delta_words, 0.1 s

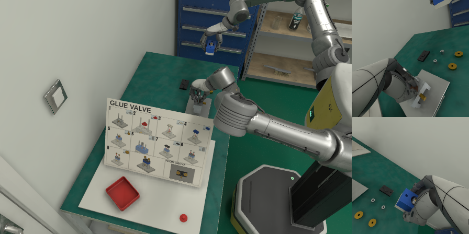R 199 770 1122, -2 100 -9, -97 0 24, 37, tips 14 23 134, 24 76 135, 7 77 135, -12 76 131. L 134 875 861, 0 100 0, 77 0 -64, 5, tips 16 -37 134, 25 -57 136, 6 -59 135, -11 -55 132. Base. Camera 963, 2 77 64, 100 -2 0

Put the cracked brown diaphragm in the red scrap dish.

R up 1 tipaway 0 close 15t502523494i499487497m500494498r500496499 L right 0 tipaway 0 close 5t501491498i499500499m500504500r500502500 B500500500
